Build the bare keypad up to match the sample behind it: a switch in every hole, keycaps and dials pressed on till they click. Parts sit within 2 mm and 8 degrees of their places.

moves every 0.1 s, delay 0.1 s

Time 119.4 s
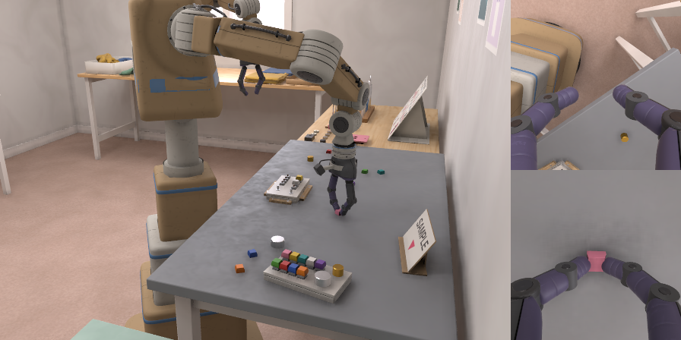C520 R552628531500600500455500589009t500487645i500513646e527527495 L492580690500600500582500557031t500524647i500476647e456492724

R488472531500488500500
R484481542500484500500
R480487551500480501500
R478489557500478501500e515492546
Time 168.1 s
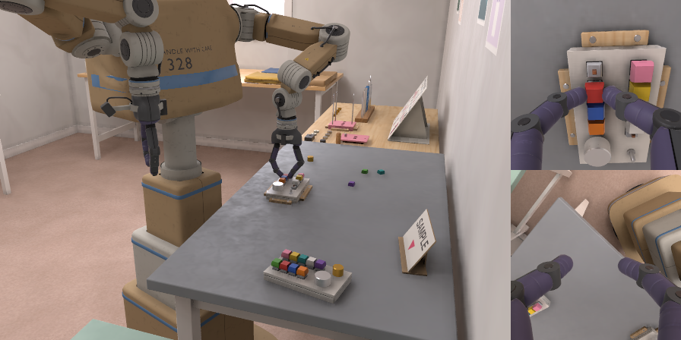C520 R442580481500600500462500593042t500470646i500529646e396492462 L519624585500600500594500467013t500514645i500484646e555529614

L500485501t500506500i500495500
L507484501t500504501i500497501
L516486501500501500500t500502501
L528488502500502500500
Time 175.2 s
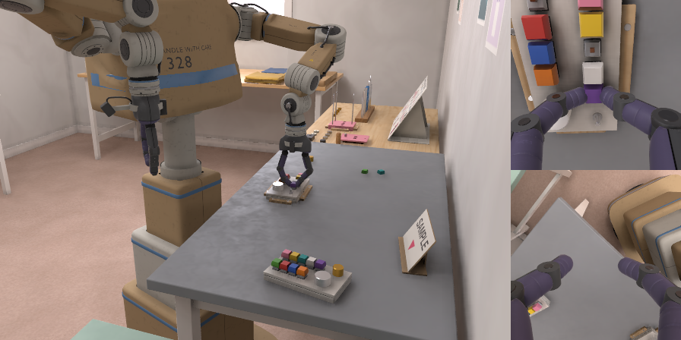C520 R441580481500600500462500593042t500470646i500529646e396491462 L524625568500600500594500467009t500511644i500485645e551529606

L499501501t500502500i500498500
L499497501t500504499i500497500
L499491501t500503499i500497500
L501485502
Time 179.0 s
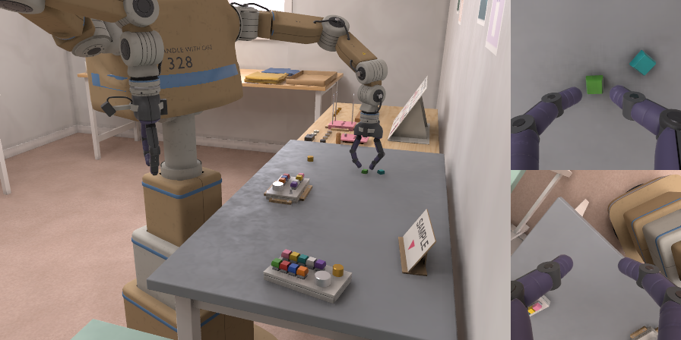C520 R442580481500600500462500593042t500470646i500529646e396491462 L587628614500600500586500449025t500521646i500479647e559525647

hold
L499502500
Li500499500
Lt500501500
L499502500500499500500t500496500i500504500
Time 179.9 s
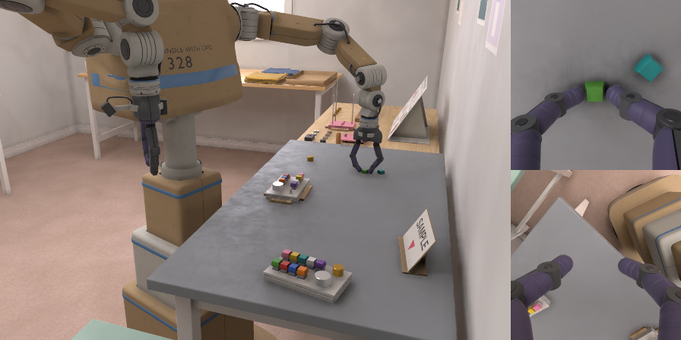C520 R442580481500600500462500593042t500470646i500529646e396491462 L587631614500600500587500450018t500518646i500483646e559527646

Lt500495500i500504500
Lt500499500i500501500
Lt500489495i500516493
L499501501t500479489i500530483
L499496501t500472484i500539475
L497488500
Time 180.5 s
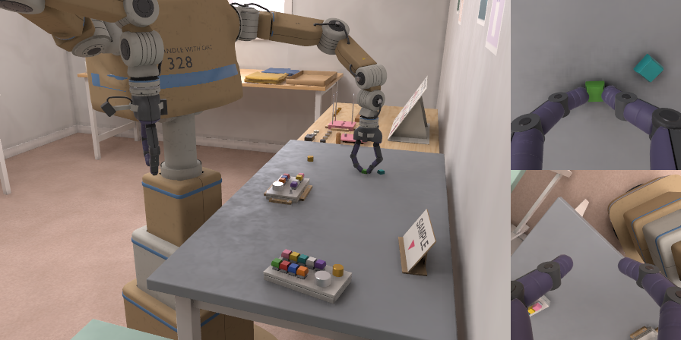C520 R442580481500600500462500593042t500470646i500529646e396491462 L587631614500600500587500450010t500513645i500487645e559527646

L490476498500499500500
L482468495
L470472490500498500500
L458480486501497500500
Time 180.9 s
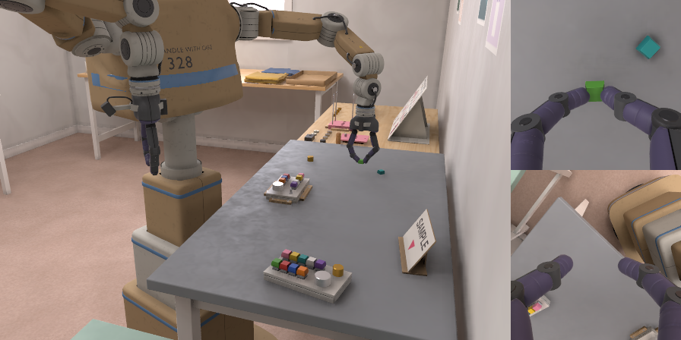C520 R442579481500600500462500593042t500470646i500529646e396491462 L582620612501600499587499451009t500512645i500487645e559522651

L450487483501496501500
L445490481500496501500
L442494480500496501500e503498483
L443499480500496501500
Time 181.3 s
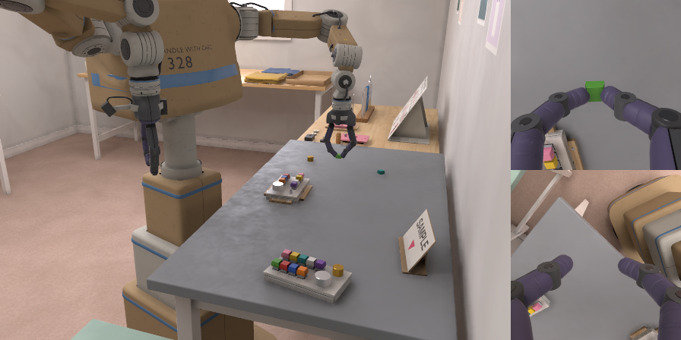C520 R442580481500600500462500593042t500470646i500529646e396491462 L560614605501600500590499456009t500512645i500487645e559519652

L443501480500495501500
L443501480500495501500
L448502482500496501500
L453503484500497501500e496500454
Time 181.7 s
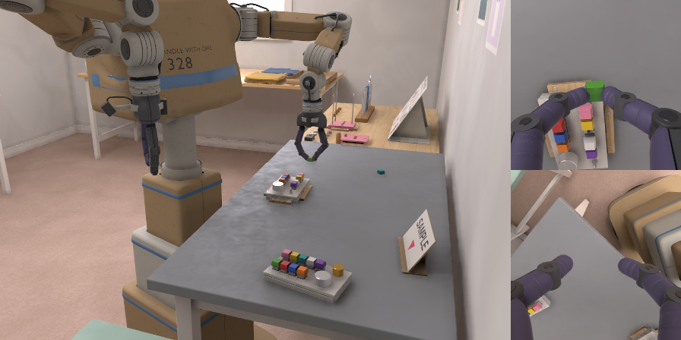C520 R442580481500600500462500593042t500470646i500529646e396492462 L536614596501600500593499462009t500512645i500487645e560521638

L464503488e493497459
L474503492500498500500
L482504496
L490503498500499501500
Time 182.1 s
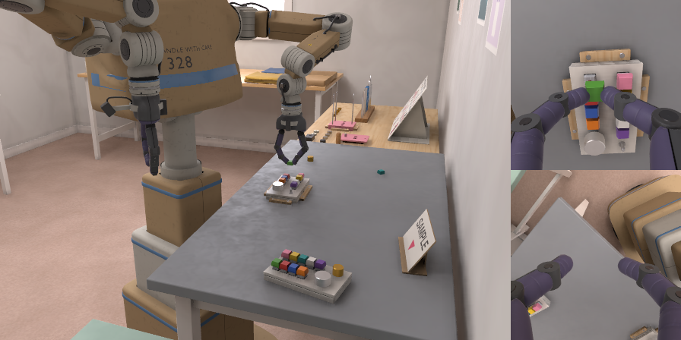C520 R441580481500600500462500593042t500470646i500529646e396491462 L522615591501600500594499465009t500512645i500487645e558522621

L496502499
hold
hold
hold
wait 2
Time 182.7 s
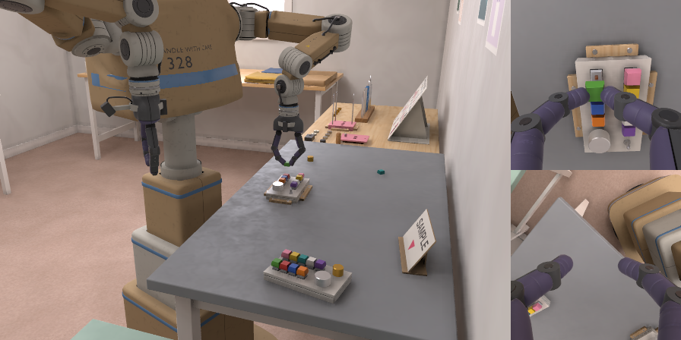C520 R442580481500600500462500593042t500470646i500529646e396491462 L521616590500600500594500466009t500512645i500487645e557523619

hold
L500501502
hold
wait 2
Re498503501 L499507500
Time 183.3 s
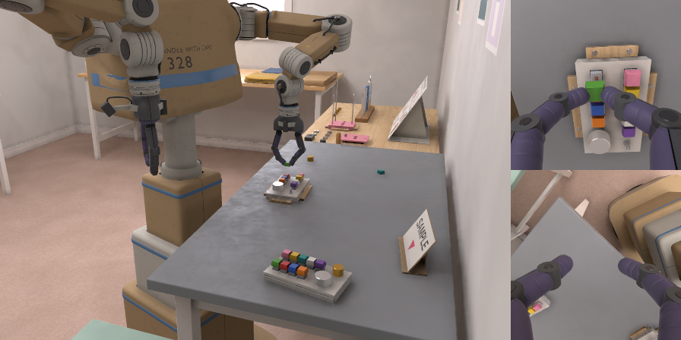C520 R442580481500600500462500593042t500470646i500529646e396491462 L521616590500600500594500466009t500512645i500487645e558523619

L500513499
L500515500
L500513501
L499511501
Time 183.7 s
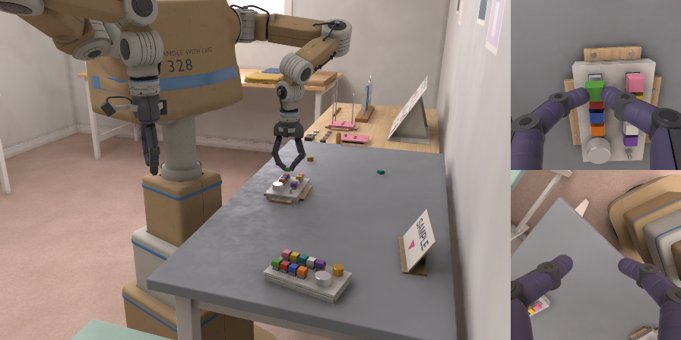C520 R441579481500600500462500593042t500470646i500529646e395492462 L521621590500600501594500466009t500512645i500487645e557526619

L499509500
L500508500
L499509501
L499509501499500500500
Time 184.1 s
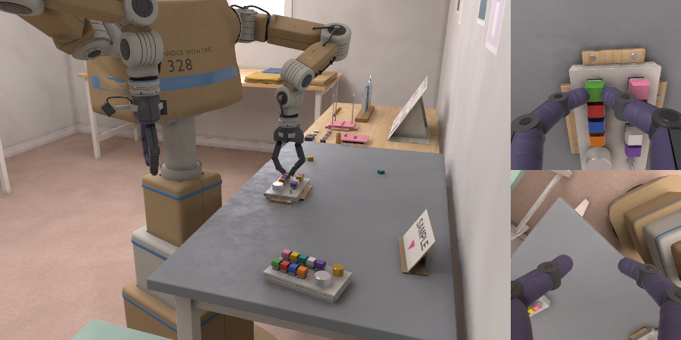C520 R441580481500600500462500593042t500470646i500529646e395492462 L521624590500600500594500466009t500512645i500487645e557529619

L499511501
hold
L500509502
hold
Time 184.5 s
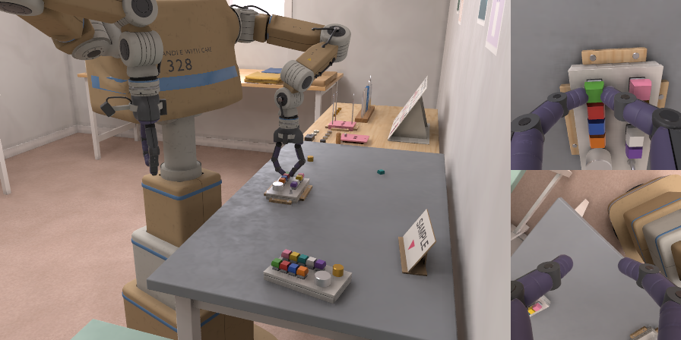C520 R441580481500600500462500593042t500470646i500529646e396492462 L521625589500600500594500466009t500512644i500486645e557530619

hold
L499506502t500487494i500521491
L499503502t500500501i500501500
L500500502t500502500i500498500
L500497502t500503500i500497500
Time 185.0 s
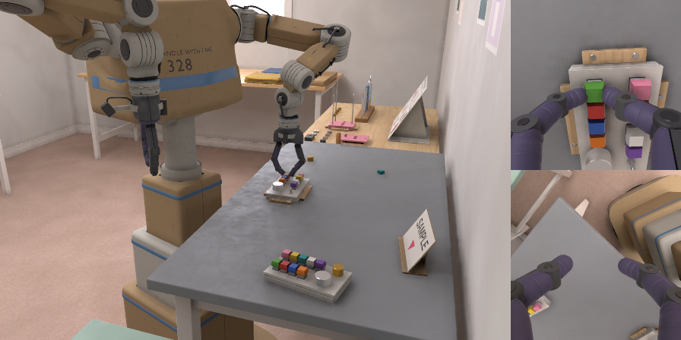C520 R442580481500600500462500593042t500470646i500529646e396492462 L521625590500600500594500466012t500514645i500485645e557530619

L499492502i500498500
L500486501
L508484503500498500500t500503501i500498501
L517485506500495500500t500504501i500498501
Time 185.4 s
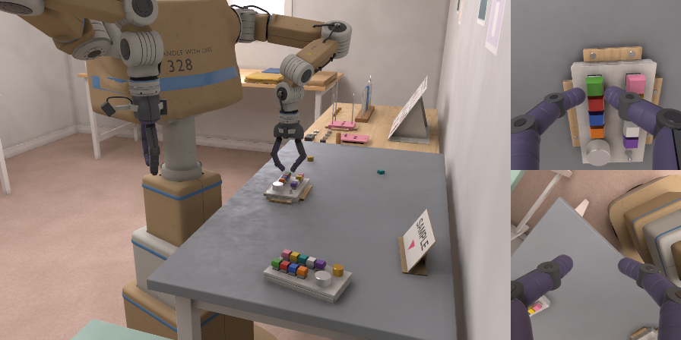C520 R441580481500600500462500593042t500470646i500529646e395492462 L521620590500600500594500466017t500516645i500482645e557527620

L529487510500492500500t500504501i500497501
L540490512500490500500t500503501
L550495514500487500500
L555499516501486500500e501492536
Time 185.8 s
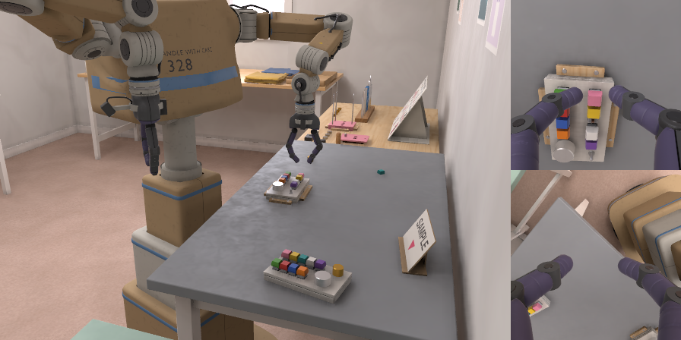C520 R442580481500600500462500593042t500470646i500529646e395492462 L536615594500600499598500479024t500521646i500480646e560522632

L556501517500485499500e500492530
L556501518500485499500
L555500517500486500500
L556499516500485499500
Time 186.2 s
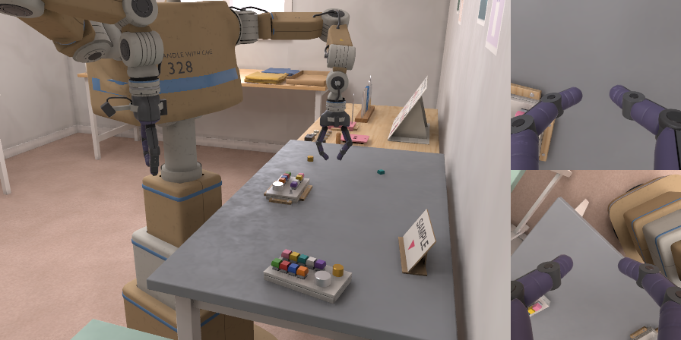C520 R442580481500600500462500593042t500470646i500529646e395493462 L560615601499600500600501500025t500521646i500480646e560519647

L557501517500485499500
L555502516500486499500
L551504515500487499500
L543506513501488499500
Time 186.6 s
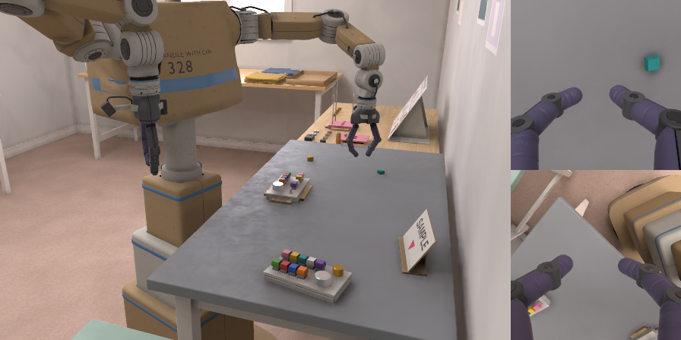C520 R442579481500600500462500593042t500470646i500529646e395493462 L585615608499600499598501522025t500521646i500480646e560519649

L535509510501490498500
L525511507500493498500
L515509504500496499500
L508507502
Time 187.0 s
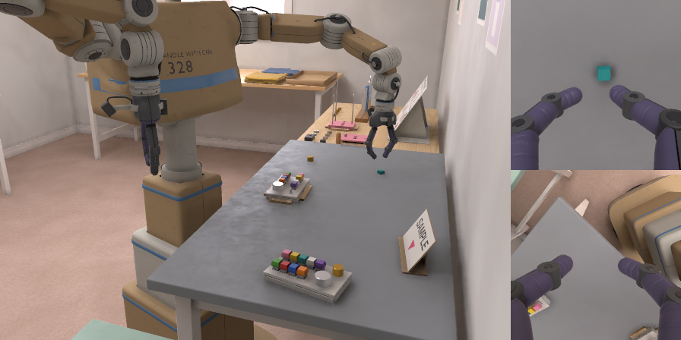C520 R442580481500600500462500593042t500470646i500529646e395493462 L599618613500600499594501535025t500521646i500480646e560522642

L503504501500499499500
hold
hold
L499501500
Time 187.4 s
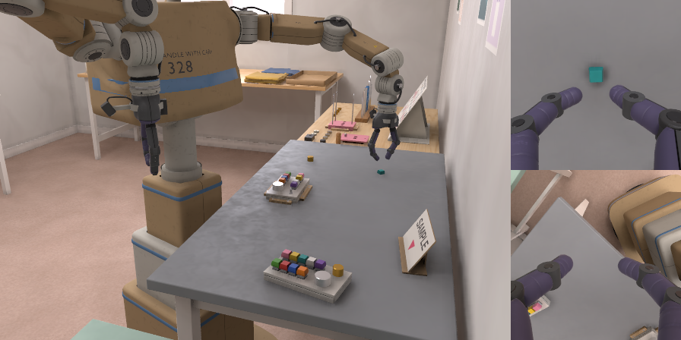C520 R442579481500600500462500593042t500470646i500529646e395493462 L600619613500600499593500536025t500521646i500480646e560524640

L499503500
L499511501
L499520501
L500523500
